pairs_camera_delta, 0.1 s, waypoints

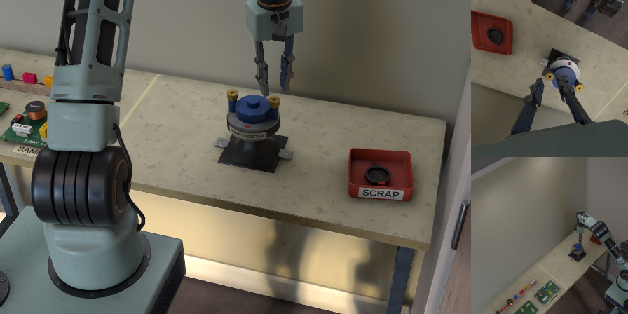R 79 -151 1345, 4 74 68, -94 25 -21, 32. Base. Camera 944, -2 -76 -64

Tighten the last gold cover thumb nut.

position x=-6 y=-10 z=-22 rotation rx=+3.0 ry=-11.5 rz=-14.9 | base forward=+0 left=+0 turn_left=+0.0
